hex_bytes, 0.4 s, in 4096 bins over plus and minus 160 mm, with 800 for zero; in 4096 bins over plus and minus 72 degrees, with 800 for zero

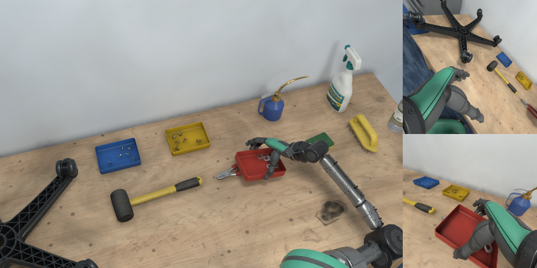R 214 1196 781, -52 84 -16, -42 -9 90, 96, tips 20 -17 120, 21 120 115, 2 104 124, -14 101 119, -28 116 93. L -121 1046 294, 38 59 71, 91 -36 -19, 96, tips 15 12 123, 21 -106 124, 4 -106 125, -13 -107 122, -28 -104 102. Camera 1294, 1 80 60, 100 -2 0

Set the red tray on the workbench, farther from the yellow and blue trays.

8B936782584180B78F000800800800800800800800800800800800800800800800800800800800800800000800800800800800800800800800800800800800800800
